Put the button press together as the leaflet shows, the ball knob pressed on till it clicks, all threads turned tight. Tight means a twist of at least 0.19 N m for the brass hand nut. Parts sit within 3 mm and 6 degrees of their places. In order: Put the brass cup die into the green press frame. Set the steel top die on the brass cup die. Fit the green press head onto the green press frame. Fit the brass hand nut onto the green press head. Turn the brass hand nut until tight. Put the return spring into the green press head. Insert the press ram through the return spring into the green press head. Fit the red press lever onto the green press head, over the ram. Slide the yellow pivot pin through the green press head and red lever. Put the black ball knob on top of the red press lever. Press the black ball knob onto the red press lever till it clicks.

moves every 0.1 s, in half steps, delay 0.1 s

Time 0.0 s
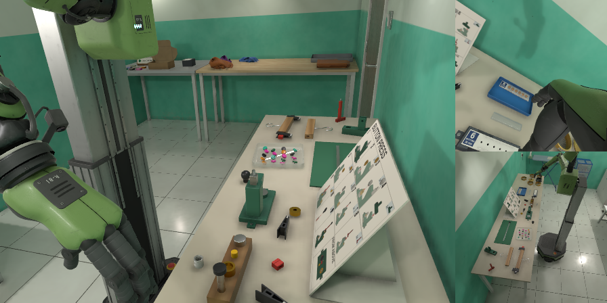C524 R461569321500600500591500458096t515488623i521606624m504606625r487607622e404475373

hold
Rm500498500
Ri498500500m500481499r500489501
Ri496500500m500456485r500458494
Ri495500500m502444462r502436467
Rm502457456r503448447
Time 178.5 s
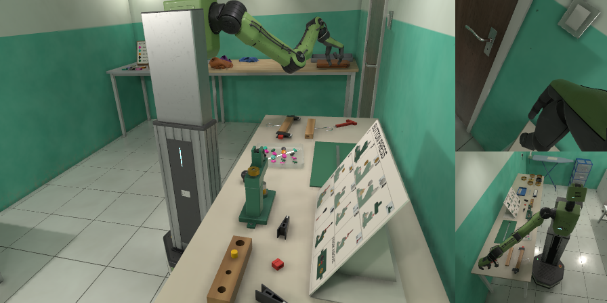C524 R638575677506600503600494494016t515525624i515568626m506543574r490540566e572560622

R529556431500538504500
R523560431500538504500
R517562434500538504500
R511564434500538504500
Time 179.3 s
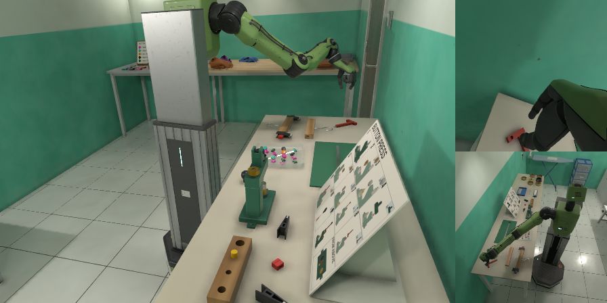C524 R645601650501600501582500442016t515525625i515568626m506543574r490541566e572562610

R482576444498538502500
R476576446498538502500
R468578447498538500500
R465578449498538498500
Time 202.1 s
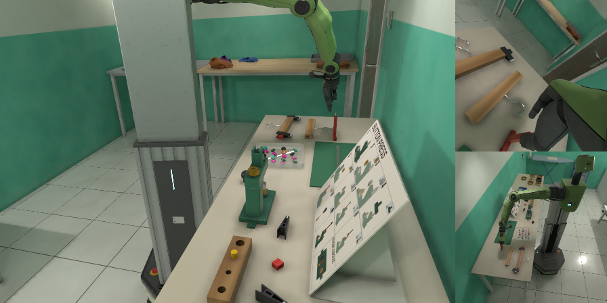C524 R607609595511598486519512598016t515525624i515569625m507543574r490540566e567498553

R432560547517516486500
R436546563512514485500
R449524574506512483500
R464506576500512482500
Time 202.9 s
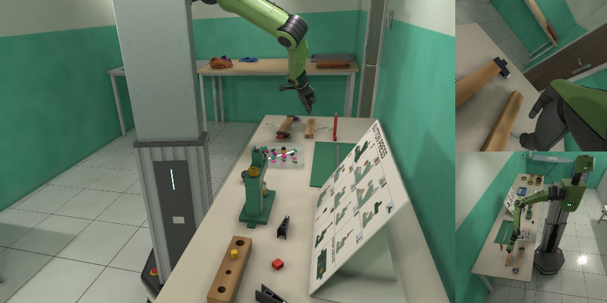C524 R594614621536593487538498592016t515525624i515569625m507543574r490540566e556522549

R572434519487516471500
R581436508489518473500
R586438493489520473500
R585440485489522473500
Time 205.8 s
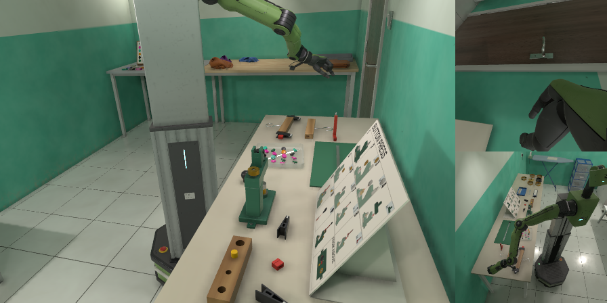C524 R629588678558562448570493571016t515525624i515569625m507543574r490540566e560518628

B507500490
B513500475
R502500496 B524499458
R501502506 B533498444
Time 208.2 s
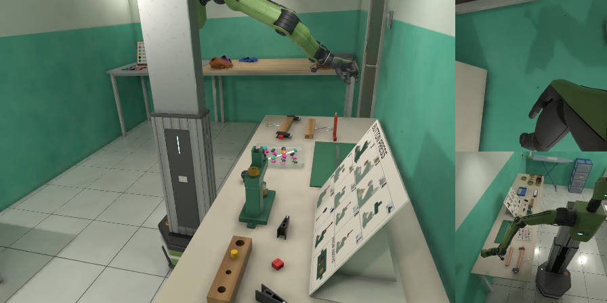C524 R645590632533563429593493536016t515525624i515569625m507543574r490540566e562521614

R500554500e498552502
R500556502e496554502
R500552502e498550502
R500542500e502542500
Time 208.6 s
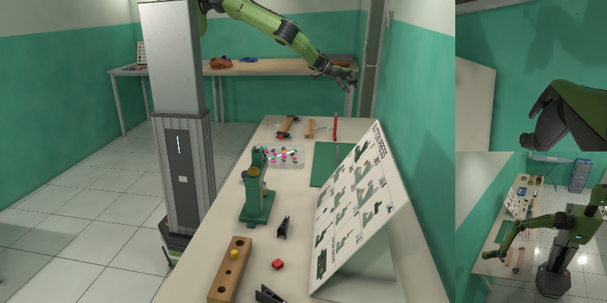C524 R645600632532563429593493536016t515525624i515569625m507543574r490540566e561529614

R500526500e504528498
hold
hold
R498496500
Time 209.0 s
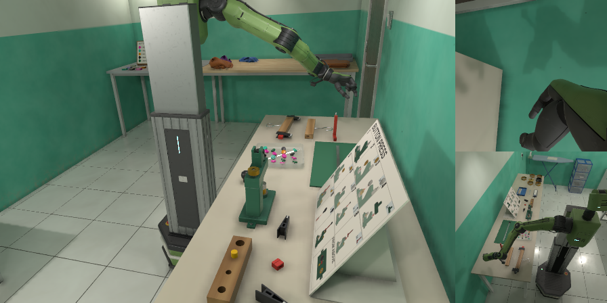C524 R645606632533562429593493536016t515525624i515569625m507543574r490540566e562536614

hold
hold
R497506490500504500500
R492512479500512500500
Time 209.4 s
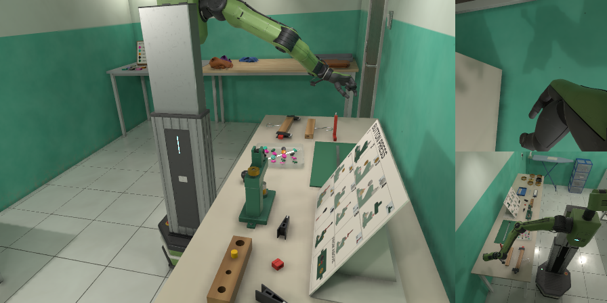C524 R645606632533562429593492536016t515525624i515569625m507543574r490540566e562536614

R482524462498522502500
R473534449498528502500
R464540443498534502500
R458542442496536504500
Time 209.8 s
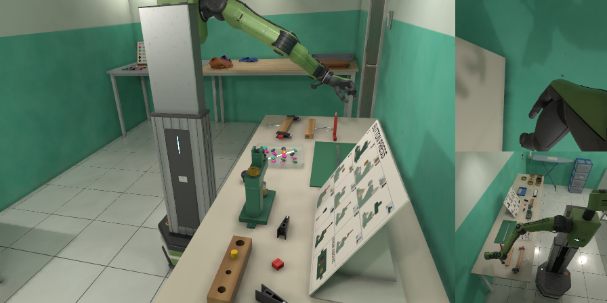C524 R640611623520562424598494521016t515525624i515569625m507543574r490540566e559542615

R452544445494536505500
R446546449495534507500
R441544456495534507500
R438542462495532507500
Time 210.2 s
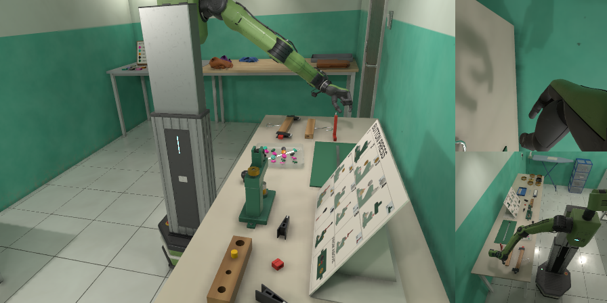C524 R631620613500560420600497498016t515525624i515569625m507543574r490540566e556548618

R451532473494524505500
R466520483496516504500
R483508492
hold
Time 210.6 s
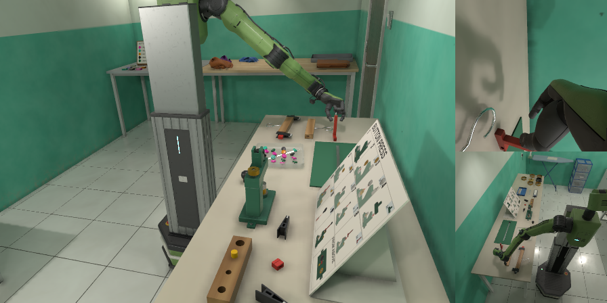C524 R620626607484557419598500480016t515525624i515569625m507543574r490540566e552553621

hold
hold
hold
R497506488
R493510475500502500500
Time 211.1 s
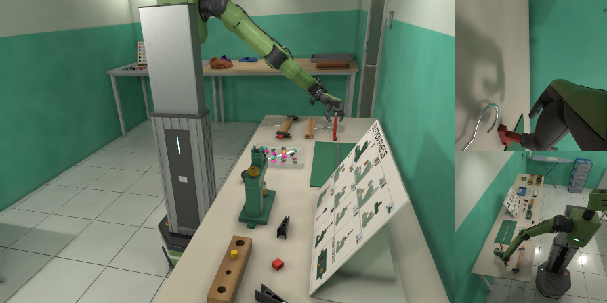C524 R619627606483557419598500480016t515525624i515569625m507543574r490540566e552553621

R490516461498502500500
R489516455
R488516457
R490512465
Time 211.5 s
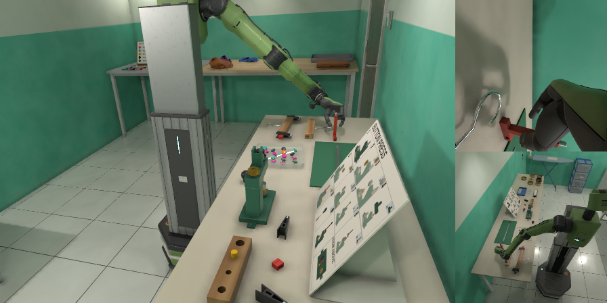C524 R617631597482556419598500479016t515525624i515569625m507543574r490540566e550554618

R494508481
hold
hold
hold
R500498500
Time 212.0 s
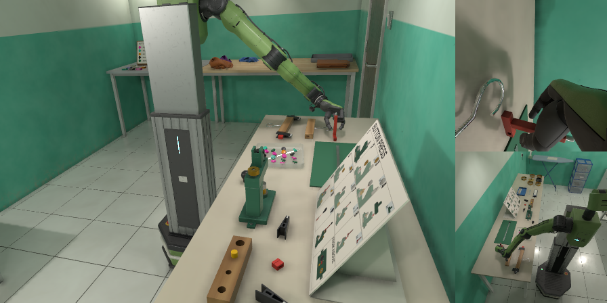C524 R616632595482556419598500479016t515525624i515569625m507543574r490540566e550554617

Rt499503500i500496500
Rt499504500
Ri500496500
Rt500504500i500495500
Rt500503500
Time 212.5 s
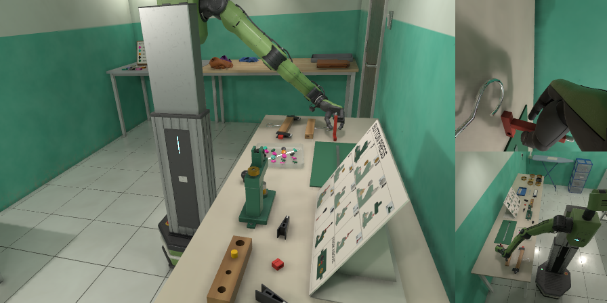C524 R616632595482556419598500479011t515528624i515565625m507543574r490540566e550554618

Rt500503500i500495500
Rt500503500i500495500
Rt500503500i500495500
Rt500504500i500495500
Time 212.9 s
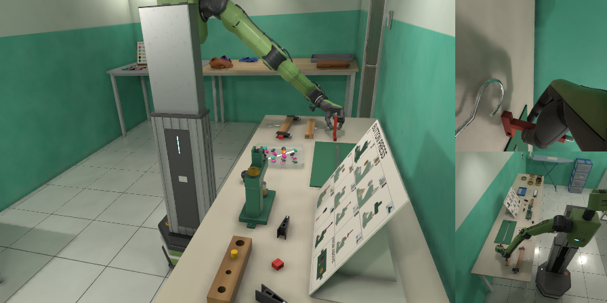C524 R616632595482556419598500479005t515531624i516560626m507543574r490540566e550554618

Rt500504500i501495500
Rt500501499i500497499
Rt501506498i501494497m500500498r500500498
Rt501507498i501493497m500500497r500500497
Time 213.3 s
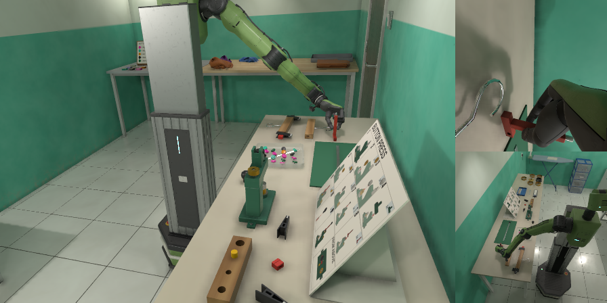C524 R617632595482556419598500479003t515532624i516557625m507543574r490540566e550554617

Rt501508498
Rm500500497r500500497
Rm500500497r500500497
Rm500500497
R498498500500500500500m500500497r500500497
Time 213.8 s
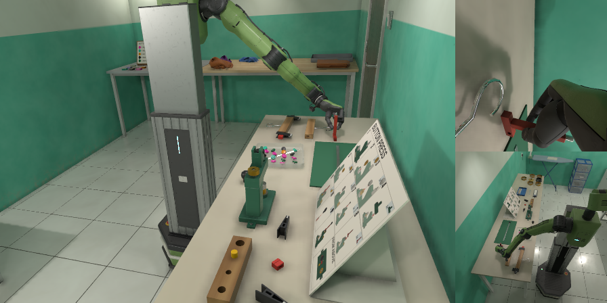C524 R616632595482556419598500479002t515533624i516557625m507544569r490540561e550554617

R498486500498500498500
R498472500494500497500i501493498m500500497r500501498
R500456500487500495500
R500444504485498495500
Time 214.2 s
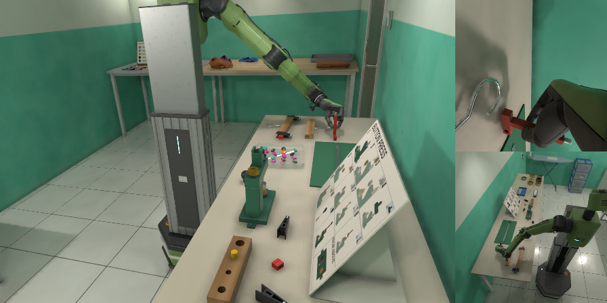C524 R616628595483553417598498479002t516533624i516557625m507544566r490541559e550552615

R502436522480496504500m500501499r500501499
R505436546480496516500
R510448577486492522500
R512462597496488523500
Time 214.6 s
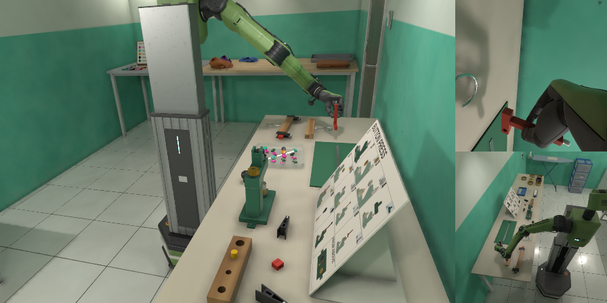C524 R617617599484543411598499482003t516533624i516557625m507544565r490542558e553549614

R513470605504486522500
R511472605506486519500
R509472606508484517500
R507470606510482517500
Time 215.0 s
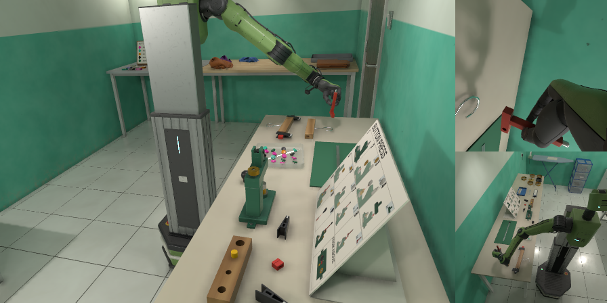C524 R620609623487541410598516493003t516533624i516557625m507545565r490542558e556549623

R507468606510482515500
R507464604511482513500
R506460600511480511500
R504456600511478511500t499507498
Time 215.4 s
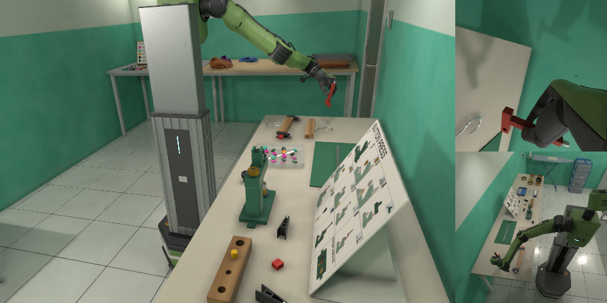C524 R622603644494547412596526507003t516533624i516557625m507545565r490542558e558550631

R502452598511478511500
R500448599511478509500
R498444597511476507500
R496442593511476505500
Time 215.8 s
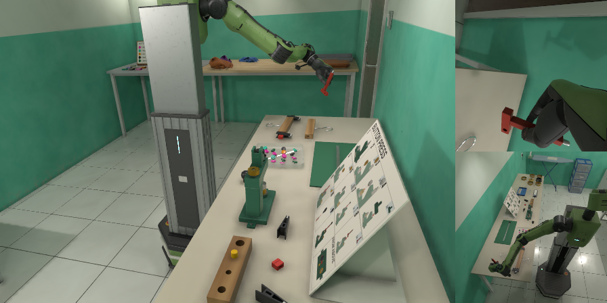C524 R623594663503553415592531523003t516533624i516557625m507545565r490542558e560550637

R493438589511476505500
R493436587510474503500
R491432585510474503500
R487430584510474501500
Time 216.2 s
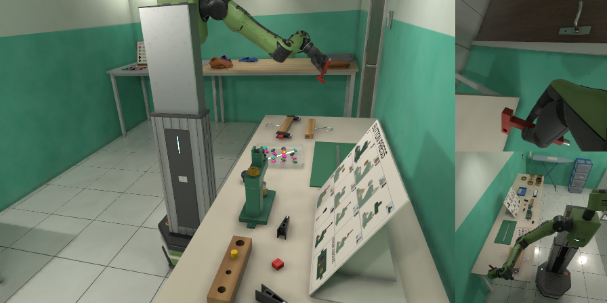C524 R622580684518561423584531544003t515533624i516557625m507545565r490542558e561549647

R484426582512472499500
R480426578510472499500
R476426577510470499500
R474426575510470497500
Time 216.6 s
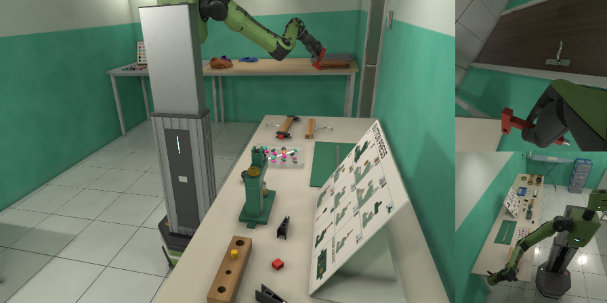C524 R620565701533566433573527562003t515533624i516557625m507545565r490542558e561548656

R469428572510470497500
R467434566508470497500
R469452551506476497500
R475470535504484498500
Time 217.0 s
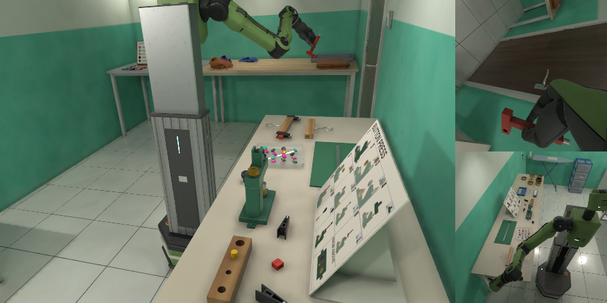C524 R614552716548569445558522578003t515533624i516557625m507545565r490542558e560548665

R486486518502492500500
hold
hold
hold
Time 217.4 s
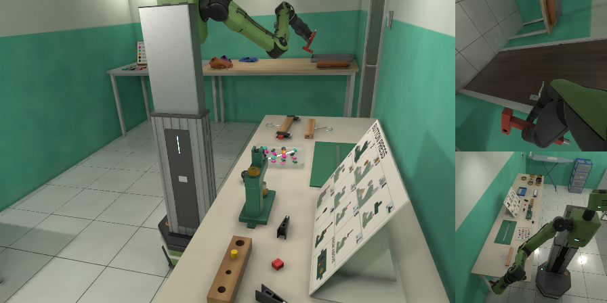C524 R612549720551570449554520581003t515533624i516557625m507545565r490542558e559548666

hold
hold
hold
R498498498
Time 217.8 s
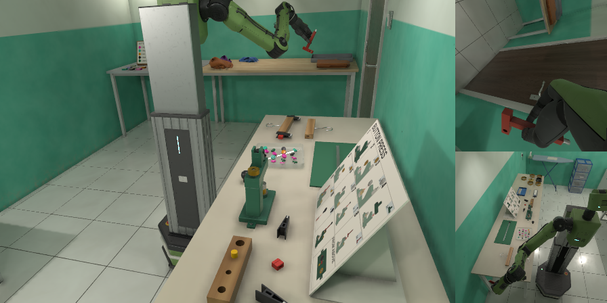C524 R612549720550570449554520581003t515533624i516557625m507545565r490542558e559548666

hold
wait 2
B500500499
B500500495
B500500489
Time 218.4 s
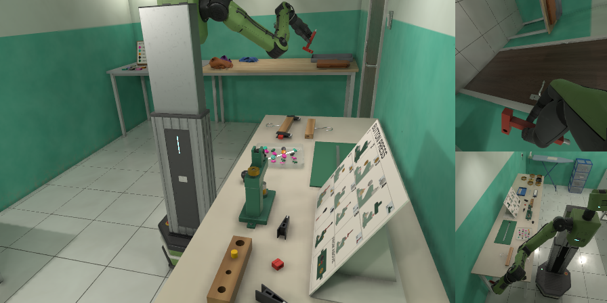C524 R612549719550570449555520581003t515533624i516557625m507545565r490542558e559548666

B501500482
B501500476
R500500498 B501500469
R500500498 B501500464
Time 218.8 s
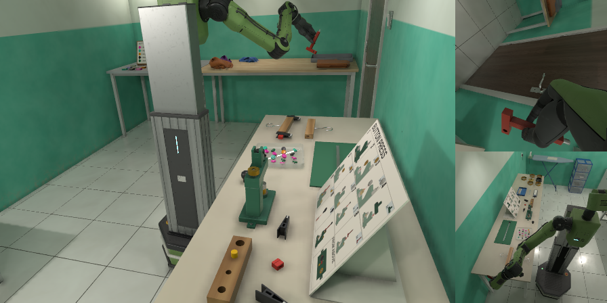C524 R617549709547570445560520577003t515533624i516557625m507545565r490542558e561548658

B502500459
R500496498500500500500 B502500454
B502500448
R500498498 B502500443
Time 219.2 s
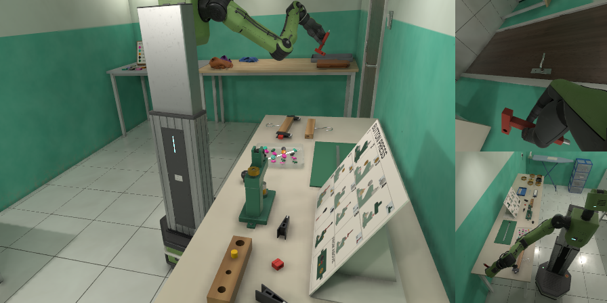C524 R624549686539569440570520569003t515533624i516557625m507545565r490542558e562548644

B502500439
B502500435
Rt498507498 B503500431
B503500426
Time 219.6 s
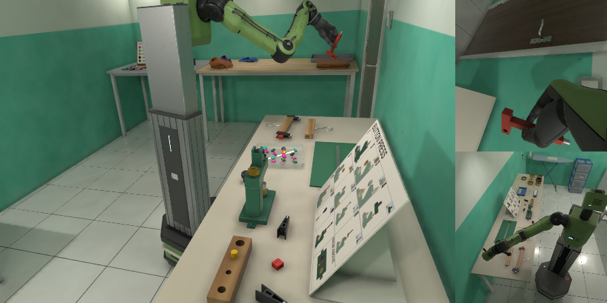C524 R629549653527569433581520554003t515533624i516557625m507545565r490542558e560548623

B503500423
R498498498 B503500420
B503500417
R498498498500500500500 B503500414
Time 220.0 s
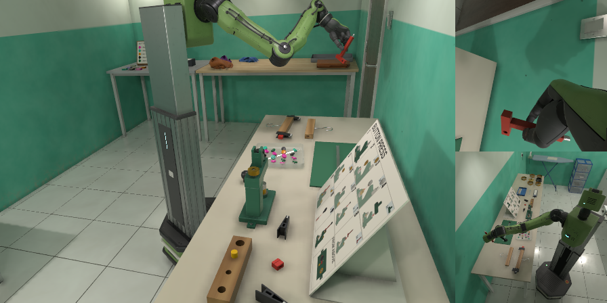C524 R627549612511569429592521534002t514533624i516557625m507545565r490542558e553548599

B504500413
B504500411
B504500411
Rt501507499 B503500410
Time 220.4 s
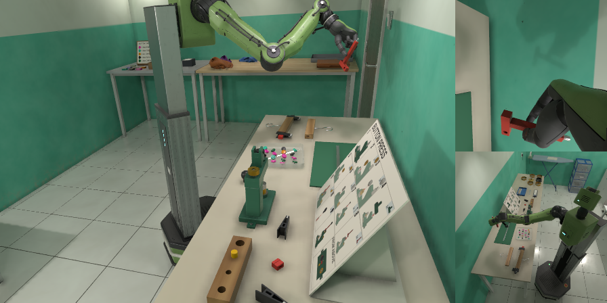C524 R614549569493569428597521510002t514533624i516557625m507545565r490542558e539548575

B503500410
B503500409
B504500411
B504500412
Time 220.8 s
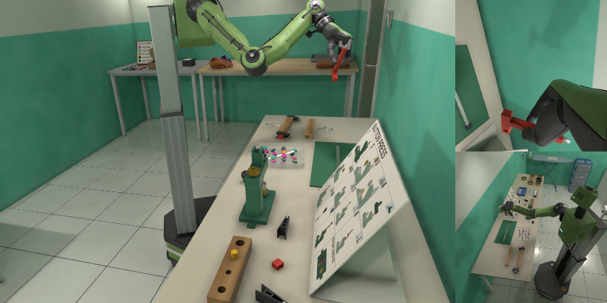C524 R592549534477569432597521488003t515533625i516557625m507545565r490542558e524548559

B504500414
B503500416
B503500418
B503500421
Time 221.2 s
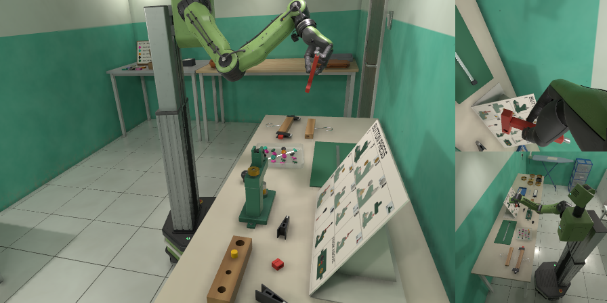C524 R557549500459569441590521461003t515533625i516557625m507545565r490542558e495548541

B503500424
B503500428
B503500432
B503500437
